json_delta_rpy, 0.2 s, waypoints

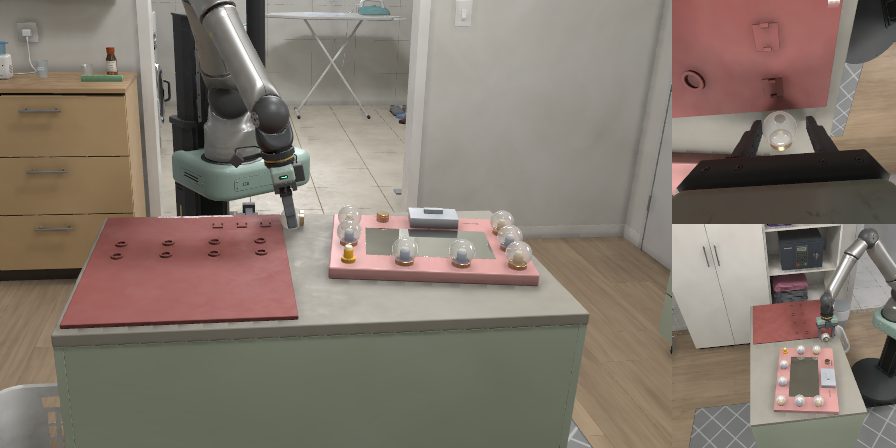R 488 -130 24, 9 16 -98, -86 51 0, 62. Base. Camera 1679 -989 563, -72 60 -35, 63 78 3

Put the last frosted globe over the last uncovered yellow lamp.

{"arm": {"position": {"x": -0.5, "y": -0.2, "z": -0.8}, "rotation": {"roll": 11.5, "pitch": -6.8, "yaw": -0.7}}, "base": {"forward": 0.0, "left": 0.1, "turn_left": 0.0}}
